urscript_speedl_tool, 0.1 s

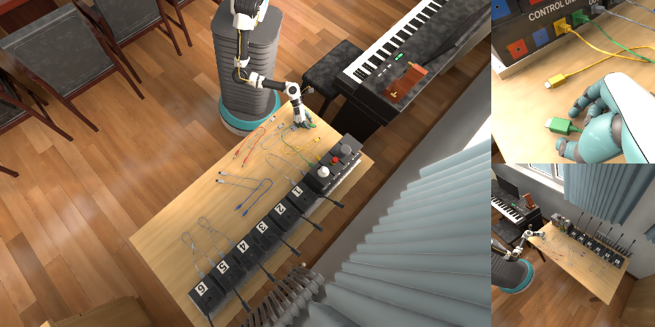R 368 1185 678, 68 71 -20, -28 0 -96, 17, tips 16 24 125, 15 69 125, 6 43 74, -10 41 66, -21 39 59. Base. Camera 1199, 0 94 35, 100 0 0

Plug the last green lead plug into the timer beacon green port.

speedl(in_tool([0.000, 0.000, 0.000, 0.00, 0.00, 0.00]), a=5)
rq_move(229)
set_thumb([0.000, 0.000, 0.000])
set_index([0.000, 0.000, 0.000])
set_middle([0.000, 0.000, 0.000])
set_ring([0.000, 0.000, 0.000])
set_little([0.000, 0.000, 0.000])
set_base([0.000, 0.000, 0.00])
